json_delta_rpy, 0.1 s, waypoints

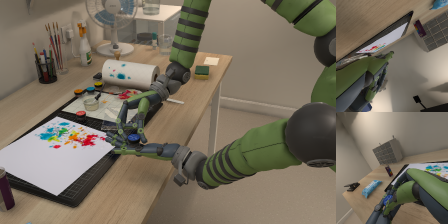R 575 -405 124, 42 70 -57, 88 -47 7, 22, tips 16 12 147, 15 63 144, 6 35 79. L 580 -394 191, 39 -42 82, -48 67 57, 31, tips 63 -122 85, 27 -162 112, 4 -173 119. Camera 821 330 646, -37 -78 -50, -90 43 1

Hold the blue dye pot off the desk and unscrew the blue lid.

{"right": {"position": {"x": -0.2, "y": -0.2, "z": -0.5}, "grip": 0.07, "thumb": {"thumb_x": -0.4, "thumb_y": 8.8, "thumb_z": 0.7}, "index": {"index_x": 0.9, "index_y": -8.9, "index_z": -2.6}, "middle": {"middle_x": 0.5, "middle_y": -0.4, "middle_z": -2.6}}, "left": {"position": {"x": 0.1, "y": -0.3, "z": 0.8}, "rotation": {"roll": -0.2, "pitch": -0.2, "yaw": 0.0}, "thumb": {"thumb_x": 0.9, "thumb_y": 0.2, "thumb_z": 0.6}, "index": {"index_x": 0.1, "index_y": 0.0, "index_z": 0.0}, "middle": {"middle_x": -0.1, "middle_y": 0.0, "middle_z": -0.1}}}
